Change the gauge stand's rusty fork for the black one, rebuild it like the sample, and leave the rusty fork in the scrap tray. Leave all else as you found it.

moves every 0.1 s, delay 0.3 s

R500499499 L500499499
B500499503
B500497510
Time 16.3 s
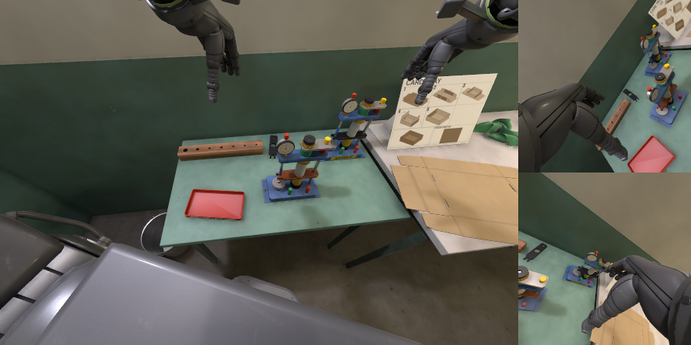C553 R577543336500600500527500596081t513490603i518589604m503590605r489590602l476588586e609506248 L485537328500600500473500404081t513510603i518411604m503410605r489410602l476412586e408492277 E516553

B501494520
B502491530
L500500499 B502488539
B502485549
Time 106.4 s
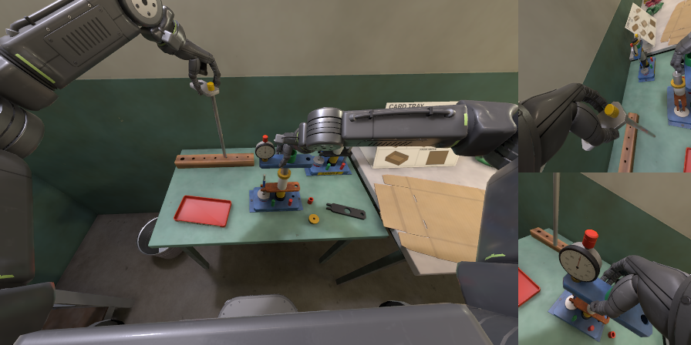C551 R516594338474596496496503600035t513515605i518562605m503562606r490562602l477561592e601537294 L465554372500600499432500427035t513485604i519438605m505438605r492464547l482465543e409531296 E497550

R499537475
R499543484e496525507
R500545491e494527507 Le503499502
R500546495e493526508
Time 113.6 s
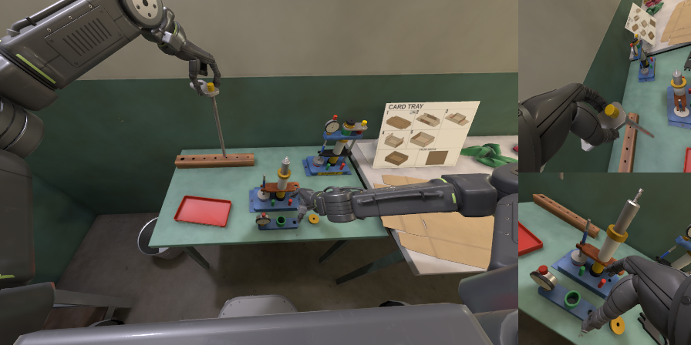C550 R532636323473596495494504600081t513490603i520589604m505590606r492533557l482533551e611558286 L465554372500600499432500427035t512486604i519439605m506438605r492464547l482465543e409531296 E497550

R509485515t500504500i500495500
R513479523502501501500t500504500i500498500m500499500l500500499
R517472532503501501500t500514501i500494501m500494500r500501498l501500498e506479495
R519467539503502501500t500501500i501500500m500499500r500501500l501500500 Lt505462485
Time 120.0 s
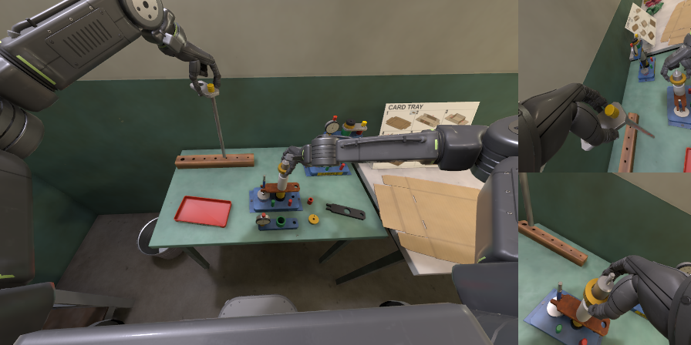C550 R524611353470595501496498600041t513509605i520563606m506562605r491535547l482535543e602542295 L465555372500600499432500427035t512486604i520438605m504438605r492464547l482465543e408531296 E497550

R535468505
R550483508
R561494510
R565498511e525508470
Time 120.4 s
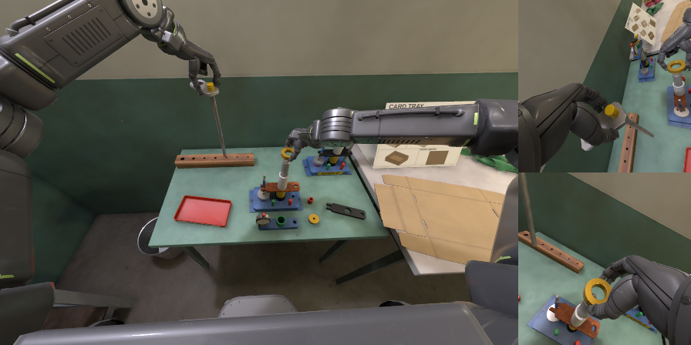C550 R528594353470595501496498600041t514509605i520563606m506562605r491535547l482535543e606533289 L465554372500600499432500427035t512486604i520438605m504438605r492464547l482465543e409531296 E497550

R565501511
R563504511
R558515510
R552528509
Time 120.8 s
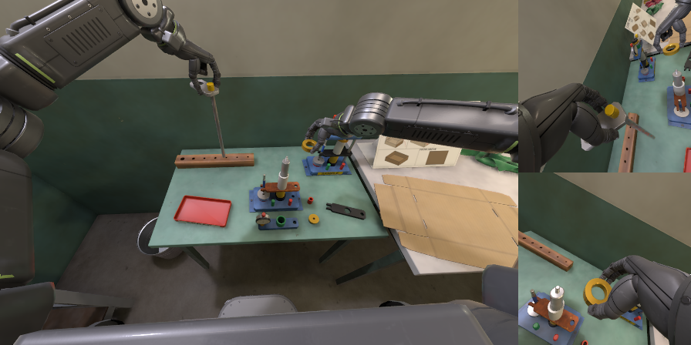C550 R547591357470595501496498600041t514509605i520563606m506562605r491535547l482535543e615536278 L465554372500600499432500427035t512486604i520438605m504438605r492464547l482465543e408531296 E497550

R538544506
R523555503
R510561501
R503563499
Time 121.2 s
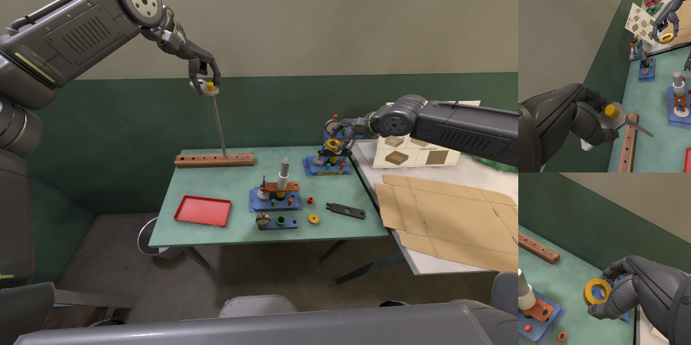C550 R567597361470595501496498600041t514509605i520563606m506562605r491535547l482535543e619542273 L465554372500600499432500427035t512486604i520438605m504438605r492464547l482465543e409531296 E497550

R499564498
R498565498
R498565498
R498565499
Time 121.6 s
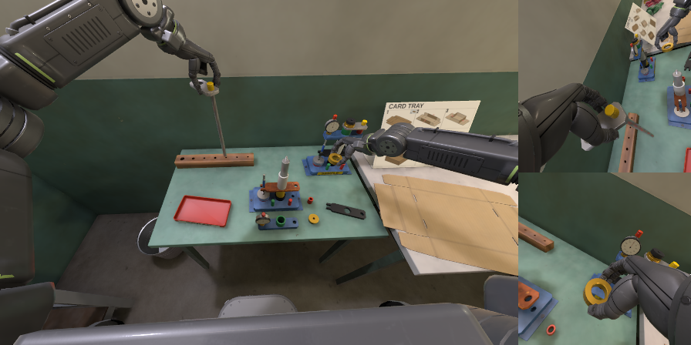C550 R572618362470595501496498600041t514509605i520563606m506562605r491535547l482535543e618549277 L465554372500600499432500427035t512486604i520438605m504438605r492464547l482465543e409531296 E497550

R498565498
R497564499
R497559498
R497551498
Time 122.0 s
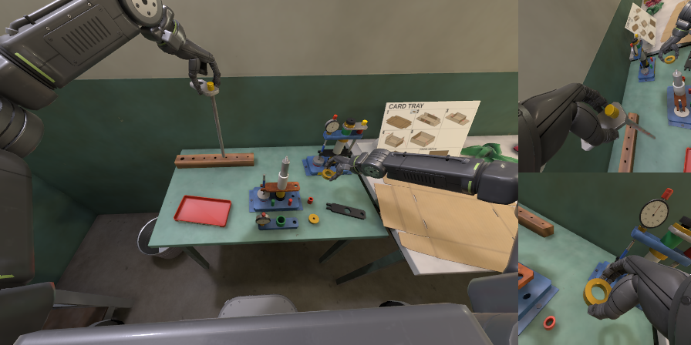C550 R572644362470595501496498600041t514509605i520563606m506562605r491535547l482535543e613559283 L465554372500600499432500427035t512486604i520438605m504438605r492464547l482465543e409531296 E497550

R498539498
R498529499 Lt504462486i498520494m501519493
R498519499
R498512499
